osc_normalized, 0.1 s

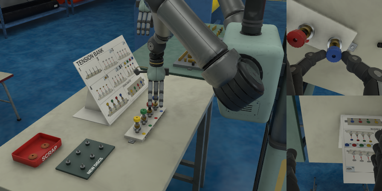R 528 -400 304, 0 0 -100, 0 100 0, 126, tips 0 -75 145, 23 74 147, 0 74 147, -23 74 147. L 403 -115 84, 0 3 -100, 25 -97 -3, 22, tips 0 20 145, 23 -89 140, 0 -20 146, -23 -89 140. Base. Camera 89 1028 701, 27 -84 -46, -95 -30 -1

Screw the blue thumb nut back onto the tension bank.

[0.000, 0.000, 0.000, 0.000, 0.000, 0.000, -1.00, 0.000, 0.000, 0.000, 0.000, 0.000, 0.000, 0.000, 0.000, 0.000, 0.000, 0.000, 0.000, -0.001, -0.004, 0.000, -0.005, 0.001, -0.111, 0.88, 0.000, 0.009, 0.002, 0.000, -0.008, -0.001, 0.000, -0.009, -0.001, 0.000, -0.002, -0.008, 0.000, 0.000, 0.000]
